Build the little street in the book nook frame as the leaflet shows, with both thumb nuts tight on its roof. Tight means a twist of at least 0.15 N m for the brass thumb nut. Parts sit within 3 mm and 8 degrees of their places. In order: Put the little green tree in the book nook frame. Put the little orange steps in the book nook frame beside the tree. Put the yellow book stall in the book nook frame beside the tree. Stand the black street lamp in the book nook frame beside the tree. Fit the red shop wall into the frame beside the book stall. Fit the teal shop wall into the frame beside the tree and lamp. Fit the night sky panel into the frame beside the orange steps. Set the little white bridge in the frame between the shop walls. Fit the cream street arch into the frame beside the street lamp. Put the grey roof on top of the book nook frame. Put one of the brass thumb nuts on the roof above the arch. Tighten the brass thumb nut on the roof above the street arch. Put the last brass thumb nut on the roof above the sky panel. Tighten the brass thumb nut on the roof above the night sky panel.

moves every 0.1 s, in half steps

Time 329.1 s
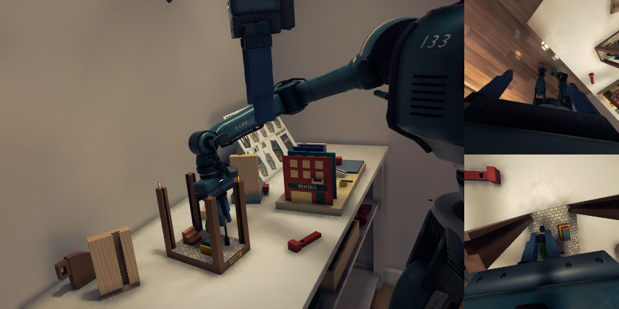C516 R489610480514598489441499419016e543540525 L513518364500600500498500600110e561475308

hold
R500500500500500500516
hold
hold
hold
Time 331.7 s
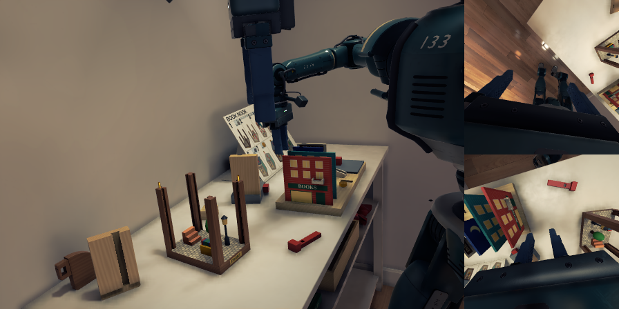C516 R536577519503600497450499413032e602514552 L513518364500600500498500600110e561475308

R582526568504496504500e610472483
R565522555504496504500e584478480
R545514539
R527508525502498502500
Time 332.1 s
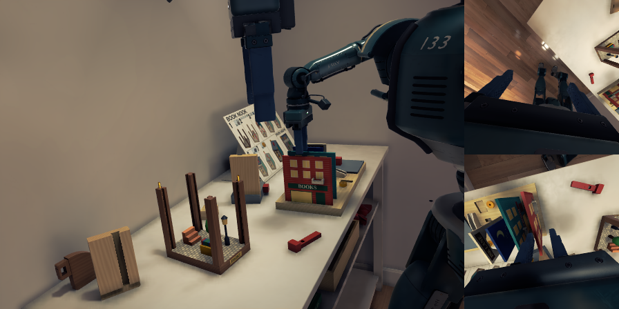C516 R550582530501600499453499412032e621509548 L513518364500600500498500600110e561476308

R516506514
hold
hold
R500500500
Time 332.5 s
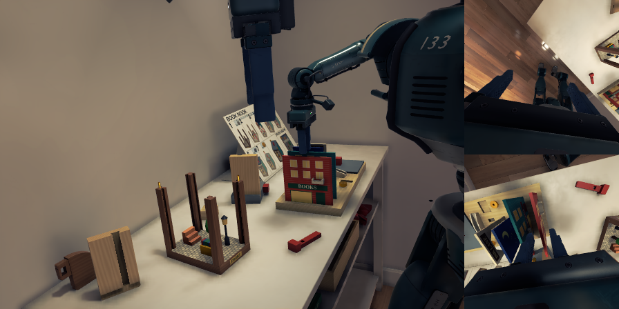C516 R552583532500600500454500411032e623508547 L513518364500600500498500600110e561476308

hold
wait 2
R502516502502500500496
R504536502
R504552502
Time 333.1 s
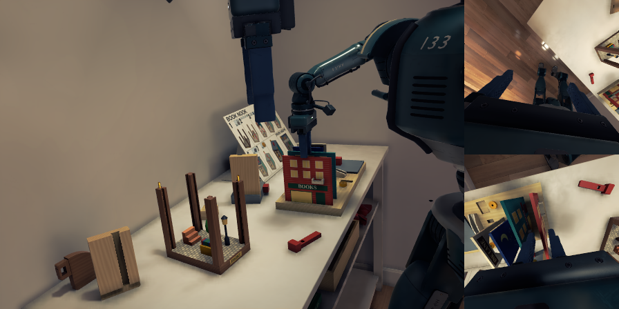C516 R553587533500600500454500411028e622508547 L513518364500600500498500600110e561476308

R502556500500502498500
R502548500
R500534500500500500500
R500520500
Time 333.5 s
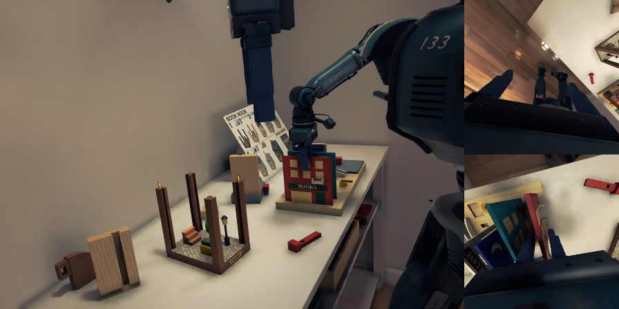C516 R553597533501600500453501412028e618509549 L513518364500600500498500600110e561476308

R500510500
hold
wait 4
R500500500500500500472
hold
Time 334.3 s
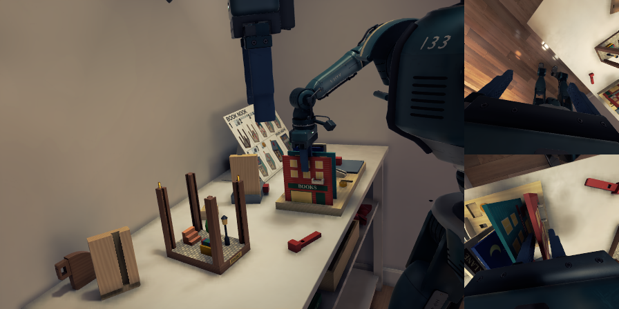C516 R553597533501600500453501412028e617509549 L513518364500600500498500600110e561476308

hold
hold
hold
hold
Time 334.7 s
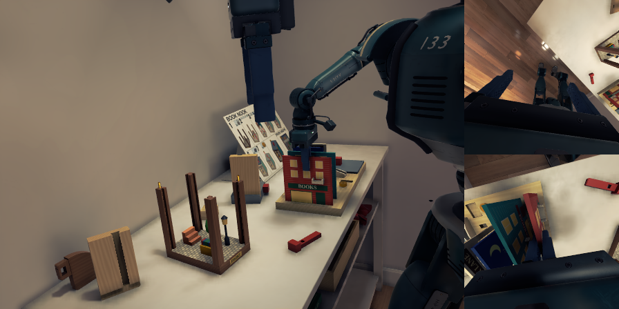C516 R553597533501600500453501412006e617509549 L513518364500600500498500600110e561476308

R500490500
R500472500e516502496
R500454500
R500442500
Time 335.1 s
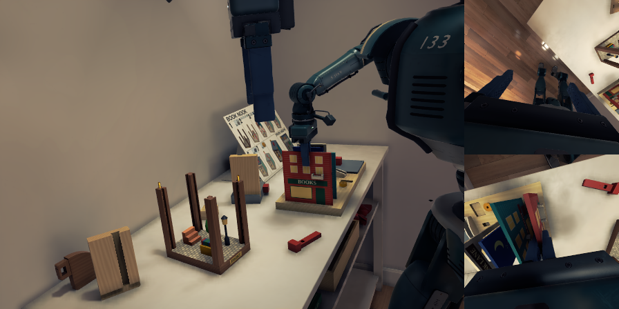C516 R553594533501600500453501412005e620509548 L512518364500600500498500600110e561475308

R500422500
R498396500
R498378502e526506493
R500372502
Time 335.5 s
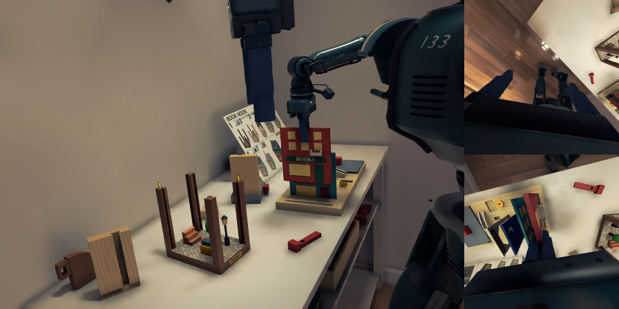C516 R553571533501600500453501412005e626508546 L513518364500600500498500600110e561475308

R494370498500506500500
R482372488500518500500
R461392471502542500500
R435426453502570498500
